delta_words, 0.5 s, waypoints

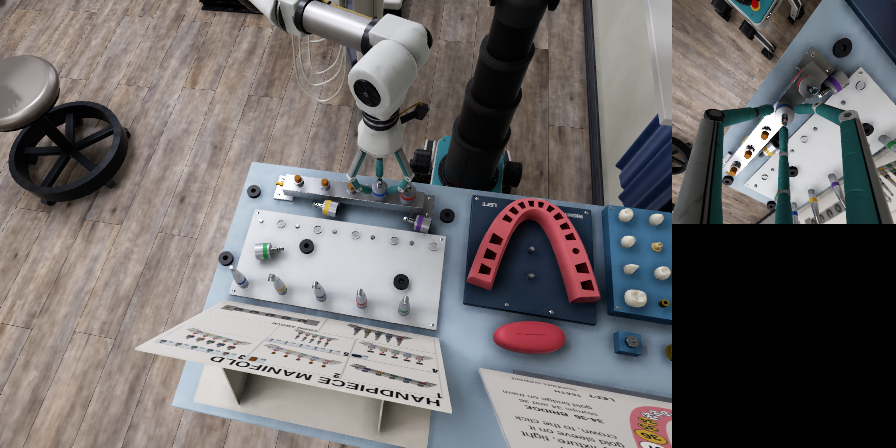R 27 802 493, 0 100 -1, -4 -1 -100, 36, tips 0 -24 199, 21 12 199, -21 12 200. Base. Camera 868, -7 89 45, 100 8 0

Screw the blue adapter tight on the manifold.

R left 1 down 8 ccw 53 close 21t500506501i496497500m506497500 B500500500
